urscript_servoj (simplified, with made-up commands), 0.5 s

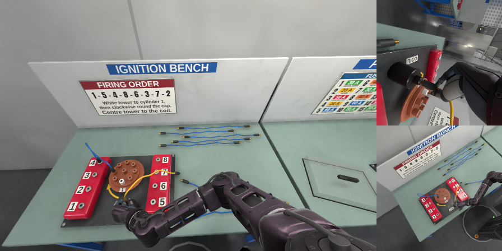R joints 41 8 -105 100 -26 -57 11, 362 180 951, 85 5 -52, -8 100 -4, 0, tips 11 31 104, 14 49 105, 6 37 56, -8 33 50, -18 33 45. Torso joints 845. Base. Camera 129 -19 1568, 68 -15 -71, -22 -98 0
servoj([0.7148, 0.1363, -1.8340, 1.7442, -0.4573, -1.0010, 0.1845])
rq_move(255)
set_thumb([0.011, 0.031, 0.104])
set_index([0.014, 0.049, 0.105])
set_middle([0.006, 0.037, 0.056])
set_ring([-0.008, 0.033, 0.050])
set_little([-0.018, 0.033, 0.045])
set_torso([0.845])
set_base([0.000, 0.000, 0.0000])

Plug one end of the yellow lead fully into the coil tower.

servoj([0.6807, 0.1477, -1.8535, 1.6755, -0.5551, -0.9493, 0.2524])
set_thumb([0.017, 0.063, 0.087])
set_index([0.020, 0.018, 0.087])
set_middle([0.006, 0.038, 0.053])
set_ring([-0.008, 0.035, 0.048])
set_little([-0.018, 0.034, 0.044])
